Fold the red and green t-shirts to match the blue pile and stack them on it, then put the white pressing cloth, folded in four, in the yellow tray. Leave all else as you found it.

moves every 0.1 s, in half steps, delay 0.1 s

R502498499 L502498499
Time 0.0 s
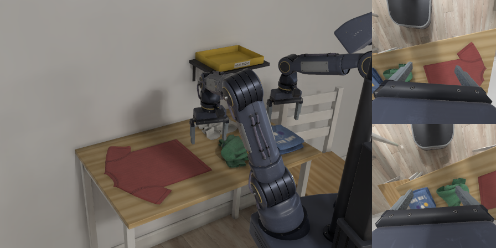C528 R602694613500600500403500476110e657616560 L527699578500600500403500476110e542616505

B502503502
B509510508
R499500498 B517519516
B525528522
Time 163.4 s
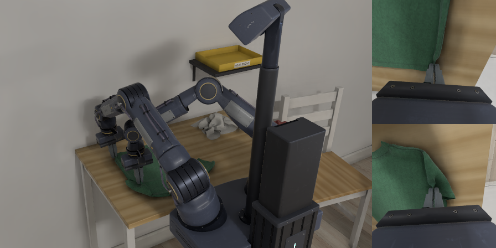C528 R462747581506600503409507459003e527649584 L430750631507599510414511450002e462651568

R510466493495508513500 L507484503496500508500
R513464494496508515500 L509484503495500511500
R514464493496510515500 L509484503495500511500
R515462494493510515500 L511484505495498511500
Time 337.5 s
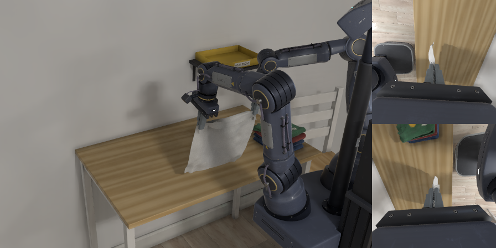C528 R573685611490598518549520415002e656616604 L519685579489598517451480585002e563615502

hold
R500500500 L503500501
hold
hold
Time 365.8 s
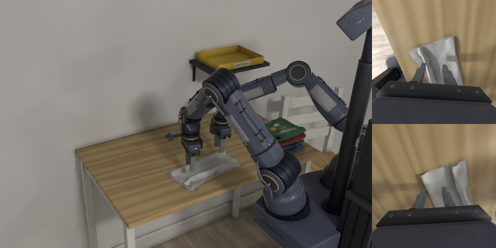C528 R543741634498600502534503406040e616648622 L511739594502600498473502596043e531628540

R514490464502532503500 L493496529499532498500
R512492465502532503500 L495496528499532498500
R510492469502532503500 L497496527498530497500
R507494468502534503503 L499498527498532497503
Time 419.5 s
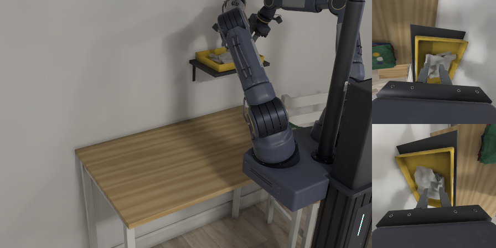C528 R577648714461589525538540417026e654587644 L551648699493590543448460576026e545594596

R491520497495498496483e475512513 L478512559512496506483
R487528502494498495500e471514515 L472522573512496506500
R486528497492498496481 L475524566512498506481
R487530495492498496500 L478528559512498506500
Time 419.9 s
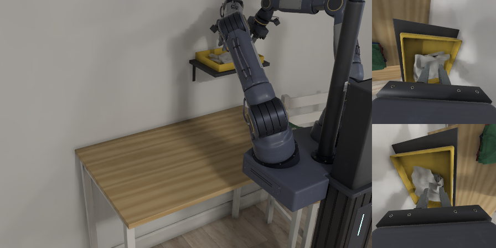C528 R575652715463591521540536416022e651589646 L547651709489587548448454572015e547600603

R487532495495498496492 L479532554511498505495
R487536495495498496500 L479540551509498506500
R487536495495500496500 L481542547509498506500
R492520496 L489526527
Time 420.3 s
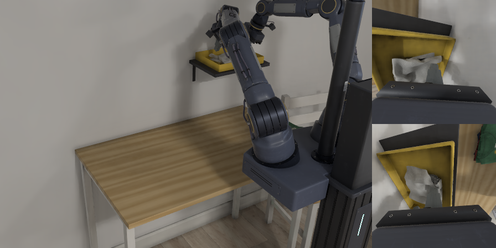C528 R572659714466593516543530415000e647592649 L543658722485583553449447568000e549610612

hold
R501498494
L501498494
L501500497
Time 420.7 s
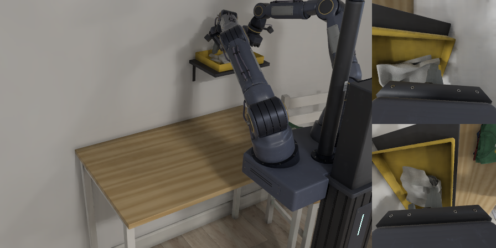C528 R571662714467593515543529414000e646593650 L541662726484582555450445567000e550614615

hold
hold
R501500497 L499500496
R501504497 L499504496
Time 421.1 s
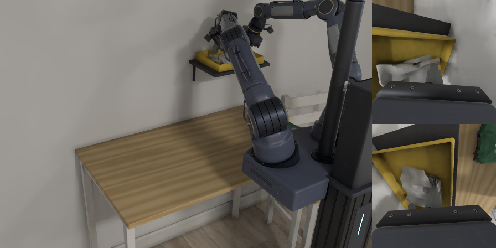C528 R571662714467593515543529414000e646593650 L541662726484582555450445567000e550614615

R501508497 L499508496
R501510497 L499510496
R502510496 L498510494502500499500
R502510496 L497510495
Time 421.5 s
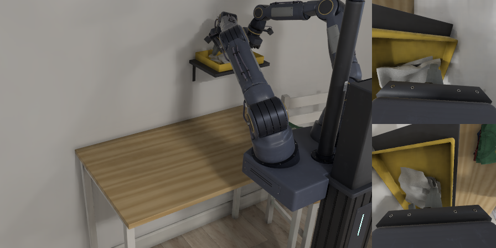C528 R571664714467593515543529414000e646594650 L541664726484582555450445567000e549614614

R501510497 L498510497
R501510497498498501500 L499510496
R501510497 L499510496
R499510496 L499510496
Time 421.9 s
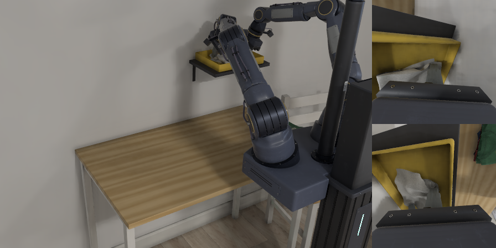C528 R572667714466593514543528414000e646594651 L541667725484582556449445566000e548614614

R499510496 L499510496
R501510497 L497510495
R501510497 L497510495
R501508497 L498512494
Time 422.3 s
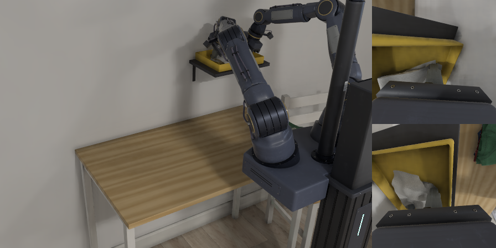C528 R572669714466593514543529414000e646595652 L540668725484581556449445566000e548614614

R499498498 L499498498500500500500
hold
R499500498 L502500499
hold
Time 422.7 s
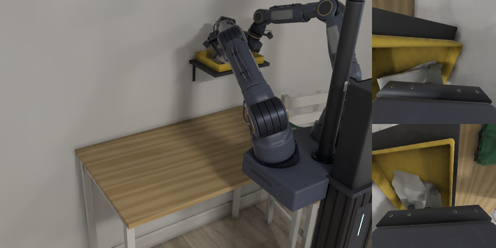C528 R572669714466593514543528414000e646595652 L540668725484581556449444566000e547614614

hold
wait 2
L503484493497500499500
L504468488494502499500
L507462483495502496500
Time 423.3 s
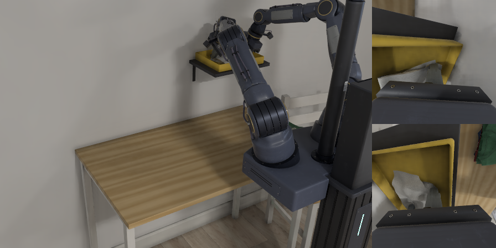C528 R572669714466593514543528414000e646595652 L540668725484582555449445566000e548614614

L508466477495500496500
L513472466489502495500
L520476455485504493500
R501500497 L523480445484502491500
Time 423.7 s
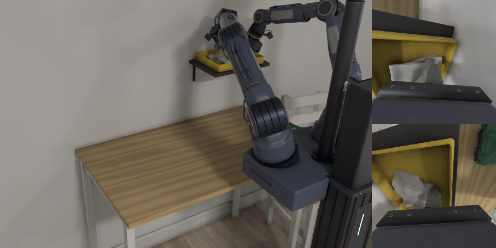C528 R572669714466593514543528414000e646595652 L543661720487585551449450570000e548610612

L525486441484502491500
L523498445484504491500
L520508452484504491500
L520518459486502490500
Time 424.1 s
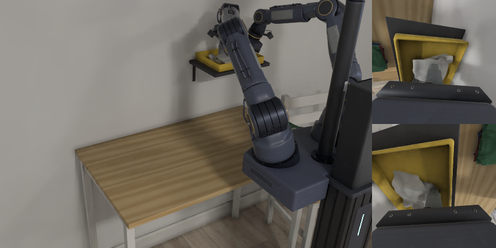C528 R572669714466593514543528414000e646595652 L548658709494591541448462576000e546604606

L518524463487502492500
L510516476492502496500
hold
hold
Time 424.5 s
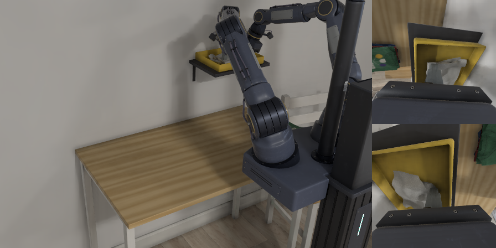C528 R572669714466593514543528414000e646595652 L551662702499594533447471580000e544603604

hold
L501502497
L501506497
L501508497
L501510497
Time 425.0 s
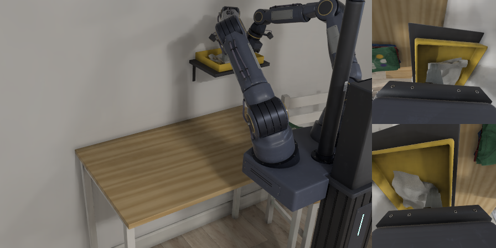C528 R572669714466593514543528414000e646595652 L551663702499594533447471580000e544603605

L499510496
L498510497
L498510497
L501510497
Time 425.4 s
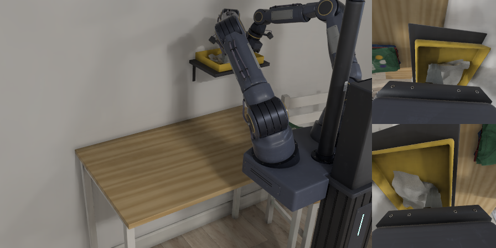C528 R572669714466593514543528414000e646595652 L551665702499594533447471580000e544603605

L501510497
L501510497
L499510496
L499510496
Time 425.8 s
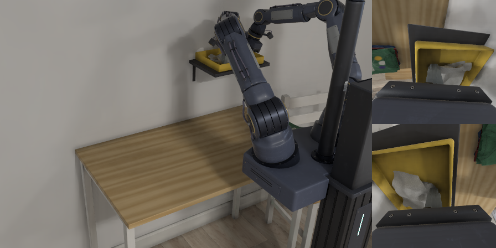C528 R572669714466593514543528414000e646595652 L551668702499594533447471580000e543604605

L501510497
L501506497
hold
L501504497
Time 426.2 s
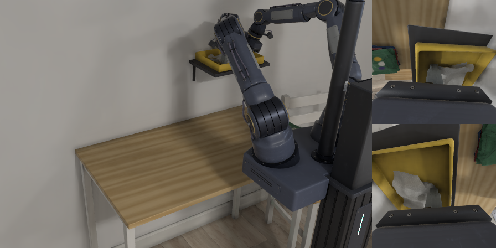C528 R572669714466593514543528414000e646595652 L551669702499594534447471580000e543604605

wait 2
R501484497 L502488496
R502464496502502499500 L501466494502498499500
R504448495503502501500 L503448493
R507442493503502501525 L502440489503500501525
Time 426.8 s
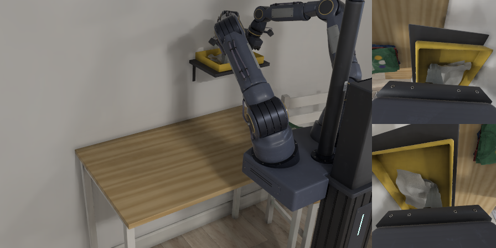C528 R572664714467593515543529414000e646594651 L551665702499594534447471579000e543603604

R517438496507502503500 L499438484505500504500
R529436499512504506540 L495434475512498506540
R542436498516504509540 L493434466516496509540
R551438494516504509540 L492436460517496510540
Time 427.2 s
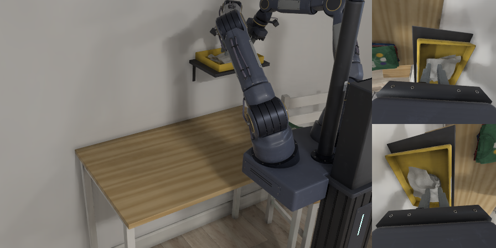C528 R576651713464591521540536415026e651589646 L550652698496592540447464577023e544597598

R550448492513504508536 L494446460513498508539
R543458492510502508540 L495456462509498506540
R535466491508502504528 L498464465508498504531
R535468488508502504533 L499468467508498504536
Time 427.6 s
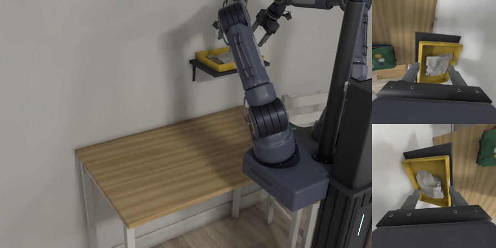C528 R587641712459586530535545418084e662583637 L549641690490587548448455572081e544587585

R533472484508502504500 L500474468508498504500
R530478484508502504500 L502480467508498504500
R518488487 L503488476505500504500
R507496493503500501500
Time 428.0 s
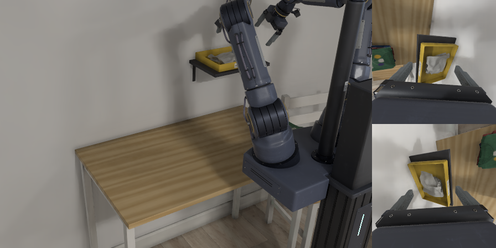C528 R593636709457583536533551420110e669580630 L550636684487584553449449569110e544583576

L499498498500500500500
hold
hold
hold
R502496496
